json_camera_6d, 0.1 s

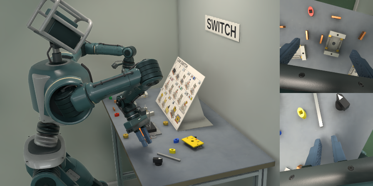R 30 216 1522, 46 89 1, -60 32 -73, 22. L -77 -27 1961, -10 94 31, -25 -33 91, 110. Base. Camera 1586, -7 -93 -35
{"right": {"position": [0.030, 0.216, 1.522], "rotation": [0.655, -0.330, -0.680, -0.601, 0.317, -0.734], "gripper": 0.022}, "left": {"position": [-0.077, -0.027, 1.961], "rotation": [-0.962, -0.017, -0.271, -0.251, -0.328, 0.911], "gripper": 0.110}, "base": [0.000, 0.000, 0.000]}

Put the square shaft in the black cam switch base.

{"right": {"position": [0.032, 0.207, 1.518], "rotation": [0.655, -0.330, -0.679, -0.601, 0.317, -0.734], "gripper": 0.022}, "left": {"position": [-0.077, -0.027, 1.961], "rotation": [-0.962, -0.017, -0.271, -0.251, -0.328, 0.911], "gripper": 0.110}, "base": [0.000, 0.000, 0.000]}
